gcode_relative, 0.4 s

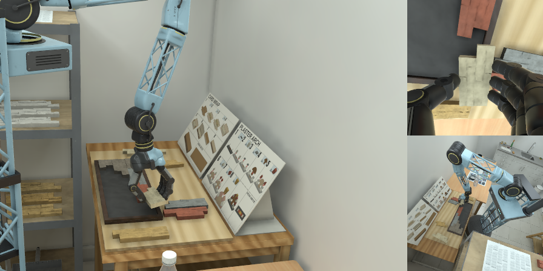R 381 -282 91, 15 -10 -98, 92 -34 18, 49, tips 0 -38 176, 30 35 178, 0 35 178, -30 35 178. Camera -620 -1417 870, 69 63 -34, 69 -72 8

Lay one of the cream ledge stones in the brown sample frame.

G91 G1 X-3.1 Y21.2 Z-12.4 A2.2 B2.4 C-7.6 S34.5
